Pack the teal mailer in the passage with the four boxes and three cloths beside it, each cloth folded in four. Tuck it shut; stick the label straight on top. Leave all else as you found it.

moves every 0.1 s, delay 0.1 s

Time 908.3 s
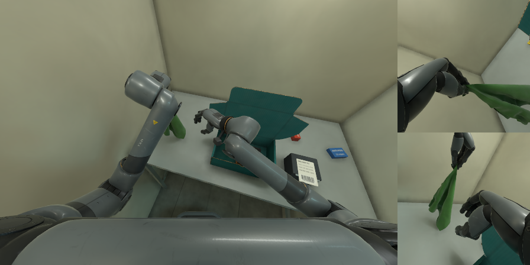C555 R502615342457588520457461581034t517521623i526572625m506572625r487540567e595611253 L462588362465585538467527409000t514460624i524448625m506450625r487452621e433614271 E500554

R503504501495502506500 L505495500497514504500
R503504501495502506500 L505495500498513504500
R502504501496502506500 L504495499499513505500
R502504501496503507500 L504496499500513504500
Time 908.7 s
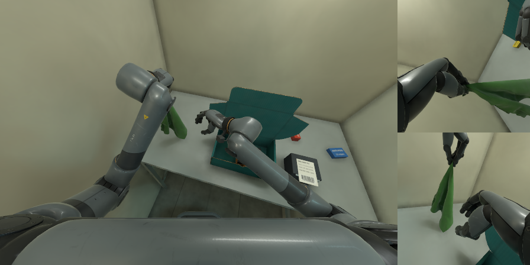C555 R503617342449585515463463585034t517521623i526572625m506572625r487540567e595611251 L464586362467585541448520417000t514460624i524448625m506450625r487452621e431613274 E500554

R502504501495503507500 L504496499501514504500
R503504502495502506500 L504496500501514504500
R503505502495502506500 L504497500501513504500
R503505501495502506500 L504497499502513504500
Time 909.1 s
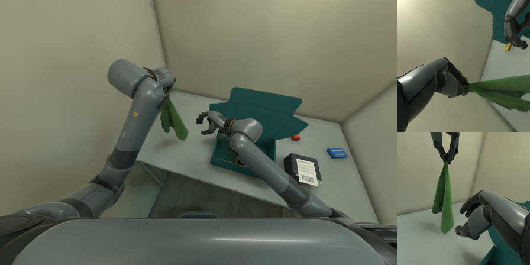C555 R504618343442580511470466589034t517521623i526572625m506572625r487540567e595612249 L466584362470582548431517429000t514460624i524448625m506450625r487452621e427611274 E500554

R502504501495502507500 L504497499503514504500
R502503501495502507500 L504497499503514503500
R502504501495502506500 L504498499504513503500
R502505501495502506500 L504498499504513504500
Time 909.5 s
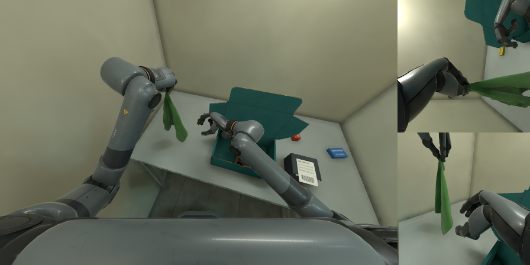C555 R504620343434575507476470592034t517521623i526572625m506572625r487540567e595612247 L468583362476579557417514446000t514460624i524448625m506450625r487452621e424610274 E500554

R503505501495502506500 L503498500505513504500
R503504501495502506500 L503498500506513503500
R502504502495502507500 L504499499506512502500
R502504501495502507500 L503499499507512503500
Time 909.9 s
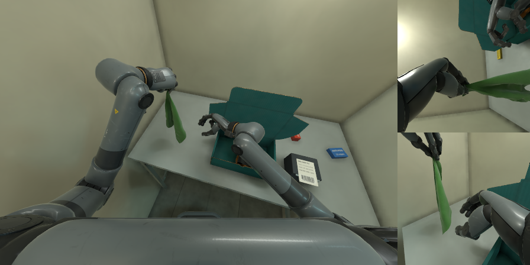C555 R505622344428569503481476595034t517521623i526572625m506572625r487540567e595613246 L470582362484573566408513464000t514460624i524448625m506450625r487452621e420610272 E500554

R502504501495503506500 L503499499507512503500
R502504501495503506500 L504500499508512502500
R502505501496502506500 L503500499508512502500e495502491
R502505501495502506500 L503500499509512502500
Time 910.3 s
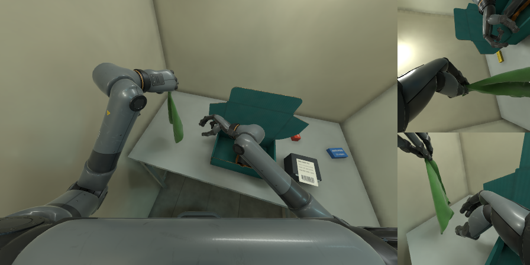C555 R506623344421562501486481597034t517521623i526572625m506572625r487540567e594613244 L472581362494565576402512482000t514460624i524448625m506450625r487452621e416610269 E500554

R503505501495502507500 L504500500509511502500
R502504501495502507500 L503500500510511502500
R502504501495502506500 L503501500510511502500
R502504501495502506500 L503501499511510502500
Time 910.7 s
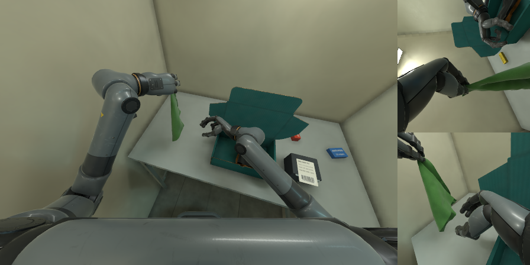C555 R507625345416554499491488599034t517521623i526572625m506572625r487540567e594613243 L474581362506554584400509501000t514460624i524448625m506450625r487452621e413610265 E500554

R502505501495502506500 L503501500511510502500
R502505501495502507500 L503501500511510501500
R503505501495502507500 L503501500512509501500
R503505501495503506500 L503502500513509501500
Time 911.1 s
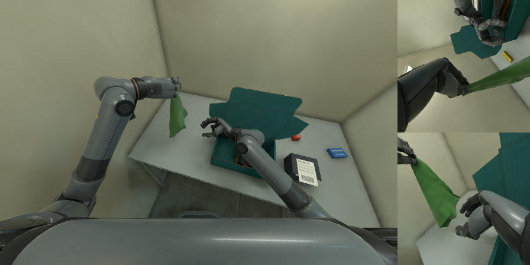C555 R507627345411545497494495600034t517521623i526572625m506572625r487540567e594614242 L475581363518540590402505517000t514460624i524448625m506450625r487452621e410610261 E500554

R502504501496502505500 L503501500512508501500
R500502500498501504500 L502501500507505500500
L501500500
hold
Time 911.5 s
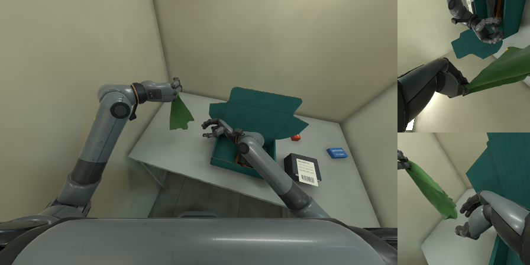C555 R508628346407538498497500600034t517521623i526572625m506572625r487540567e593614241 L477581363528526593404500528000t514460624i524448625m506450625r487452621e408610258 E500554

hold
R500500500
hold
hold
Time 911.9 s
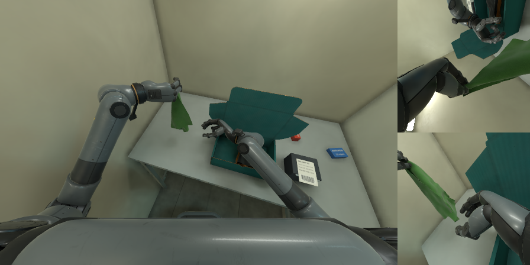C555 R508628346407537498497500600034t517521623i526572625m506572625r487540567e593614241 L477581363528526593404501529000t514460624i524448625m506450625r487452621e408610258 E500554

hold
hold
hold
hold
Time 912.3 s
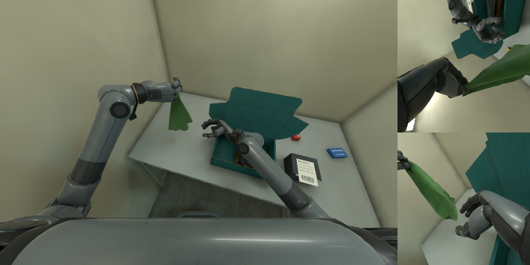C555 R508628346407537498497500600034t517521623i526572625m506572625r487540567e593614241 L477581363528526593404501529000t514460624i524448625m506450625r487452621e408610258 E500554

hold
hold
hold
hold
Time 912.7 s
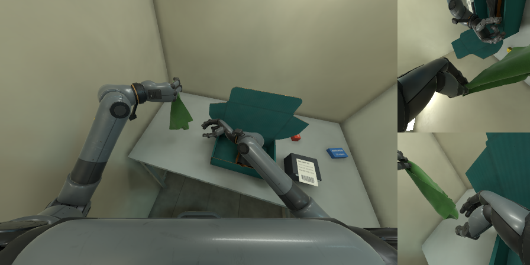C555 R508628346407537498497500600034t517521623i526572625m506572625r487540567e593614241 L477581363528526593404501529000t514460624i524448625m506450625r487452621e408610258 E500554

hold
hold
hold
hold
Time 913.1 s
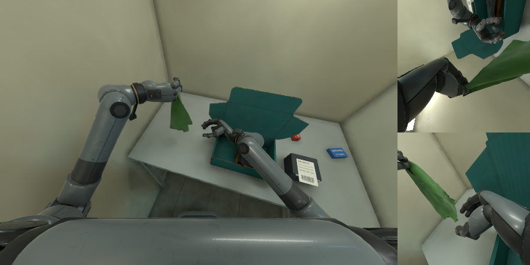C555 R508628346407537498497500600034t517521623i526572625m506572625r487540567e593614241 L477581363528526593404501529000t514460624i524448625m506450625r487452621e408610258 E500554

hold
hold
hold
hold
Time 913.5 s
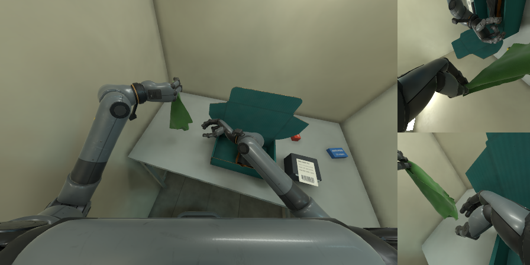C555 R508628346407537498497500600034t517521623i526572625m506572625r487540567e593614241 L477581363528526593404501529000t514460624i524448625m506450625r487452621e408610258 E500554

hold
hold
hold
hold
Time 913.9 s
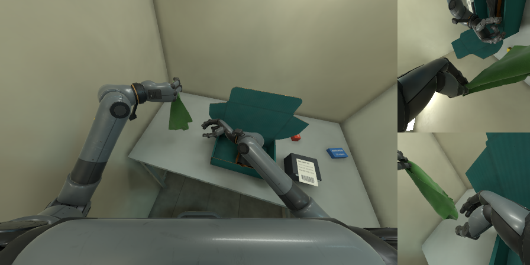C555 R508628346407537498497500600034t517521623i526572625m506572625r487540567e593614241 L477581363528526593404501529000t514460624i524448625m506450625r487452621e408610258 E500554

hold
hold
hold
hold
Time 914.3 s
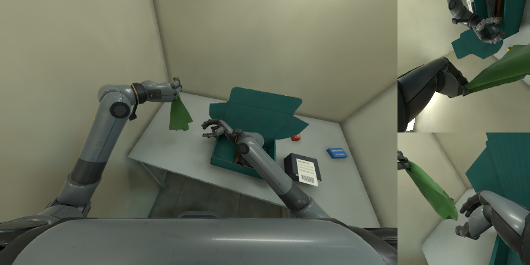C555 R508628346407537498497500600034t517521623i526572625m506572625r487540567e593614241 L477581363528526593404501529000t514460624i524448625m506450625r487452621e408610258 E500554

hold
hold
hold
hold
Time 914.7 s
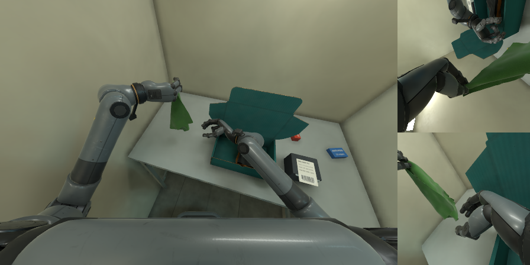C555 R508628346407537498497500600034t517521623i526572625m506572625r487540567e593614241 L477581363528526593404501529000t514460624i524448625m506450625r487452621e408610258 E500554

hold
hold
hold
R491495510499503500500t500502500i500498500m500498500
